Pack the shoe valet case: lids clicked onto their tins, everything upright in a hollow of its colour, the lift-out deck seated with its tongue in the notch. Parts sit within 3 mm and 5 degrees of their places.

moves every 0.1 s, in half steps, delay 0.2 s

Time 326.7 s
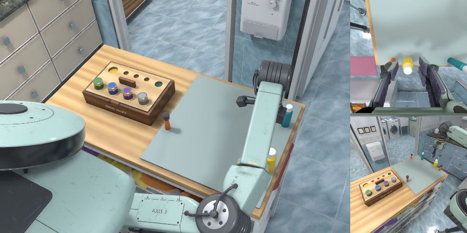C549 R553710407499600500546500589050e513676331

hold
hold
hold
hold
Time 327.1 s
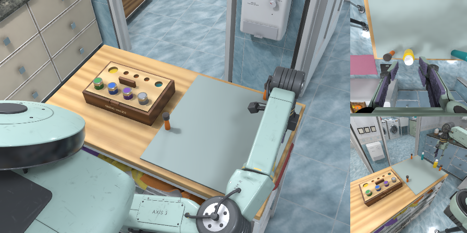C549 R556711405500600500546500589050e513676330

R500520502
R500540502
R500552500
R498554500
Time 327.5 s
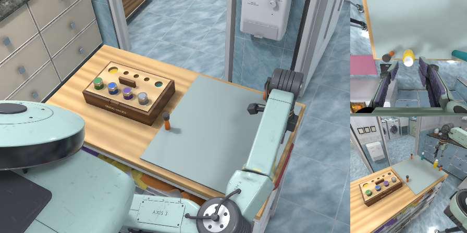C549 R556715406500600500546500589050e514678330

R500550500
R500540500
R500526500
R500518500
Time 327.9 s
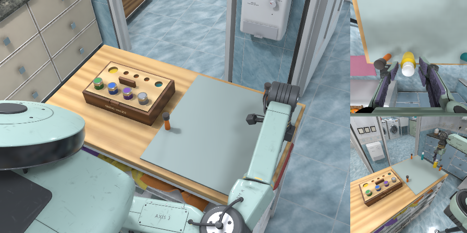C549 R556726406500600500546500589050e514683328

R500508500
hold
R500500500
hold
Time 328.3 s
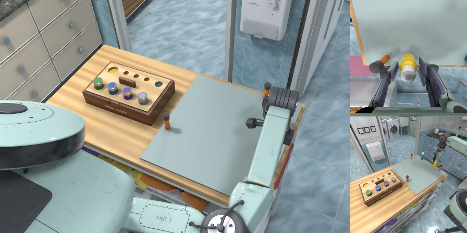C549 R556728406500600500546500589050e515685327

R500500500500500500460
R500500500500500500460
R500500500500500500460
R500500500500500500460
R500500500500500500463
hold
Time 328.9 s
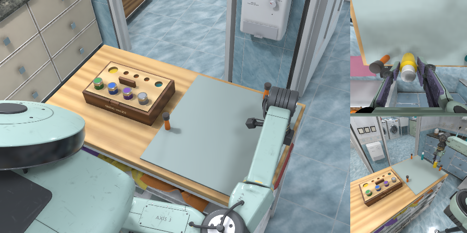C549 R556728406500600500546500589037e515685327

hold
hold
R489488509
R476476521
R450466542
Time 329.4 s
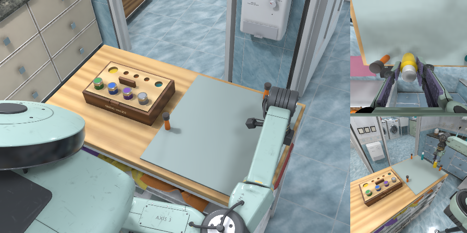C549 R556728406500600500546500589036e515684328

R428464558
R411466572
R404470579
R404474579
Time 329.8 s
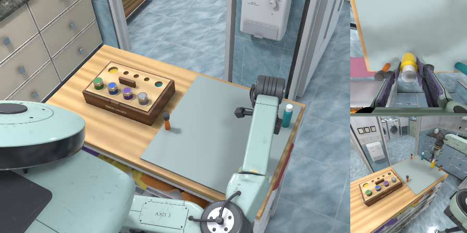C549 R544721416501600500546500589036e515679334

R402474581
R400474582
R404478579e498468571
R402478581e493466577
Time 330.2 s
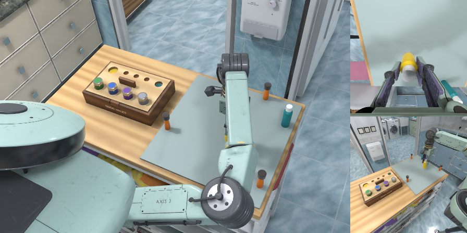C549 R523715433501600500546500589036e516673347

R402478581e489468582
R400478582e497494595
R402478581e495504601
R404480581
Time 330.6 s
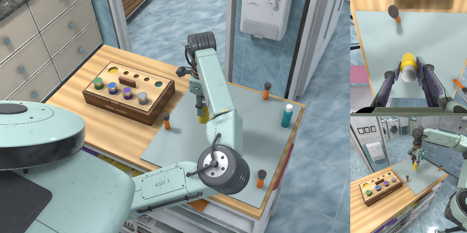C549 R502711450500600499546500589036e515667365

R402478581
R402478579e471500602
R402478579e466508606
R404482579
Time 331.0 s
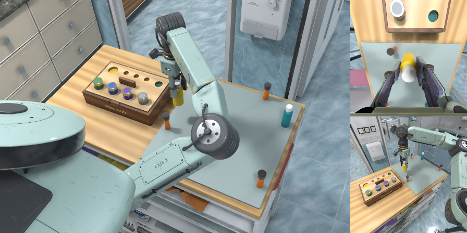C549 R481706468500600499546500589036e510666388

R402480581
R400480582
R400482582
R402486581
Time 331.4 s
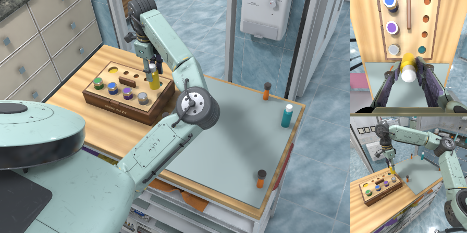C549 R461702485500600499546501589036e497664410

R401488584
R402498581
R404506581
R413524572
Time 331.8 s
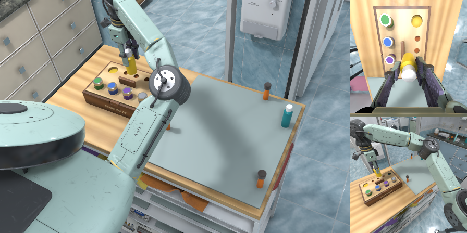C549 R440699502500600499546501589036e477665428

R434536558
R460540537
R484532518
R499520506
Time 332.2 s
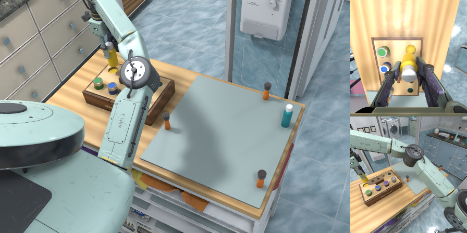C549 R423704516500600499546501589036e460669439

hold
hold
hold
R500514500
